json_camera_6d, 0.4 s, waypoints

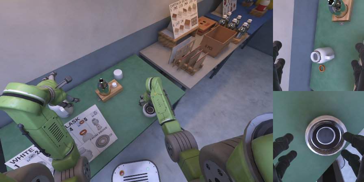R 87 94 858, -2 50 87, 97 23 -11, 88, tips 19 -52 147, 18 52 147, -18 52 147, -18 -51 147. L -325 -5 538, -21 -11 97, 57 79 22, 126, tips 18 74 147, 18 -74 147, -18 -74 147, -18 74 147. Base. Camera 843, 0 -57 -82
{"right": {"position": [0.087, 0.094, 0.858], "rotation": [0.255, -0.835, 0.488, 0.967, 0.229, -0.113], "gripper": 0.088, "thumb": [0.019, -0.052, 0.147], "index": [0.018, 0.052, 0.147], "middle": [-0.018, 0.052, 0.147], "ring": [-0.018, -0.051, 0.147]}, "left": {"position": [-0.325, -0.005, 0.538], "rotation": [0.790, -0.604, 0.104, 0.575, 0.789, 0.217], "gripper": 0.126, "thumb": [0.018, 0.074, 0.147], "index": [0.018, -0.074, 0.147], "middle": [-0.018, -0.074, 0.147], "ring": [-0.018, 0.074, 0.147]}, "base": [0.000, 0.000, 0.000]}

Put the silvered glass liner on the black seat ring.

{"right": {"position": [0.034, 0.054, 0.844], "rotation": [0.147, -0.947, 0.284, 0.984, 0.168, 0.050], "gripper": 0.104, "thumb": [0.019, -0.059, 0.147], "index": [0.018, 0.060, 0.147], "middle": [-0.018, 0.059, 0.147], "ring": [-0.018, -0.060, 0.147]}, "left": {"position": [-0.326, -0.005, 0.538], "rotation": [0.790, -0.604, 0.104, 0.575, 0.789, 0.217], "gripper": 0.126, "thumb": [0.018, 0.074, 0.147], "index": [0.018, -0.074, 0.147], "middle": [-0.018, -0.074, 0.147], "ring": [-0.018, 0.074, 0.147]}, "base": [0.000, 0.000, 0.000]}
